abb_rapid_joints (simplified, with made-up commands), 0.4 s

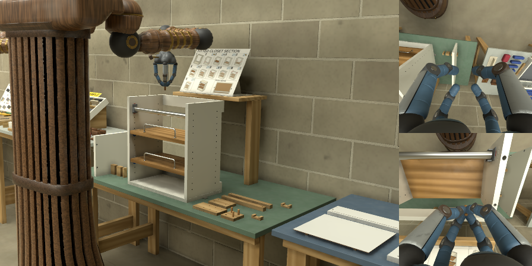R joints 14 94 -84 85 94 -97 33, 692 63 573, -3 -2 -100, 78 62 -3, 3, tips 0 -10 178, 12 0 178, 0 13 178, -11 0 179. L joints 106 86 -69 131 95 -98 -20, 423 552 618, 20 0 -98, -69 71 -14, 50, tips 0 35 178, 35 0 179, 0 -35 178, -35 0 178. Torso joints 521. Base. Camera -1280 -1633 726, 79 58 -16, 59 -80 2
T_ROB_R: MoveAbsJ [14.3,93.7,-84.2,85.2,94.2,-97.3,33.0], v10, fine, tool0;
T_ROB_R: g_MoveTo 2.8;
T_ROB_R: Set_thumb [0.0,-9.5,178.5];
T_ROB_R: Set_index [11.6,0.2,178.2];
T_ROB_R: Set_middle [-0.1,12.9,178.2];
T_ROB_R: Set_ring [-10.8,-0.2,178.7];
T_ROB_L: MoveAbsJ [106.2,85.8,-69.3,131.1,95.3,-97.7,-20.5], v10, fine, tool0;
T_ROB_L: g_MoveTo 50.2;
T_ROB_L: Set_thumb [0.0,34.8,178.4];
T_ROB_L: Set_index [34.9,-0.4,178.5];
T_ROB_L: Set_middle [-0.1,-35.0,178.4];
T_ROB_L: Set_ring [-34.5,-0.2,178.4];
Set_torso [521.3];
Set_base [0.0,0.0,0.0];

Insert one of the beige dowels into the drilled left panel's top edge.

T_ROB_R: MoveAbsJ [2.6,93.7,-85.7,71.4,92.1,-95.4,30.6], v300, fine, tool0;
T_ROB_R: g_MoveTo 0.0;
T_ROB_R: Set_thumb [0.0,12.9,162.9];
T_ROB_R: Set_index [-20.3,-0.5,153.5];
T_ROB_R: Set_middle [0.0,-19.0,154.5];
T_ROB_R: Set_ring [21.8,0.0,153.5];
T_ROB_L: MoveAbsJ [106.1,86.2,-68.7,131.1,95.9,-97.9,-20.2], v10, fine, tool0;
T_ROB_L: g_MoveTo 50.3;
T_ROB_L: Set_thumb [0.0,34.7,178.4];
T_ROB_L: Set_index [35.2,-0.3,178.7];
T_ROB_L: Set_middle [-0.2,-35.1,178.3];
T_ROB_L: Set_ring [-34.1,0.5,178.4];
Set_torso [516.8];
Set_base [0.1,0.1,0.0];
